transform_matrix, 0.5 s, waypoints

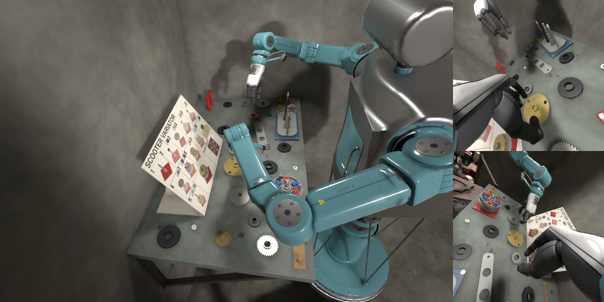R 459 -241 223, 0 0 -100, 42 91 0, 10, tips 15 29 125, 15 65 126, 6 43 74. L 488 9 120, 1 1 -100, -20 98 1, 30, tips 16 -16 108, 16 -79 111, 7 -44 74. Base. Camera 373 621 757, 20 -70 -69, -98 -17 -12
right matrix: -0.907 0.420 0.001 0.459 0.420 0.907 0.002 -0.241 0.000 0.002 -1.000 0.223; gripper: 0.010; thumb: 0.015 0.029 0.125; index: 0.015 0.065 0.126; middle: 0.006 0.043 0.074
left matrix: -0.980 -0.201 0.007 0.488 -0.201 0.980 0.009 0.009 -0.008 0.008 -1.000 0.120; gripper: 0.030; thumb: 0.016 -0.016 0.108; index: 0.016 -0.079 0.111; middle: 0.007 -0.044 0.074
base: 0.000 0.000 0.000

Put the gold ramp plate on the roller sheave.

right matrix: -0.907 0.420 0.001 0.459 0.420 0.907 0.003 -0.241 0.001 0.003 -1.000 0.223; thumb: 0.015 0.030 0.125; index: 0.015 0.064 0.126
left matrix: -0.992 -0.018 -0.128 0.531 -0.017 1.000 -0.002 -0.040 0.128 0.001 -0.992 0.072; gripper: 0.023; thumb: 0.016 -0.020 0.107; index: 0.016 -0.073 0.107
